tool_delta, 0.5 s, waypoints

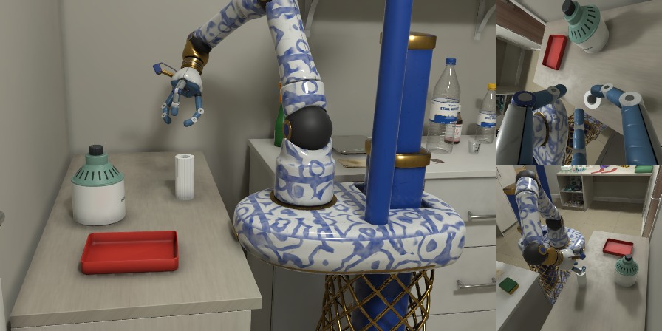R -180 313 1439, -18 72 -67, 9 69 72, 43, tips 0 -31 146, 25 14 146, -25 14 146. Camera 1310, 1 29 96, 100 -3 0

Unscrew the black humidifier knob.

R598410582435481518505t500499501i503502501m497502501
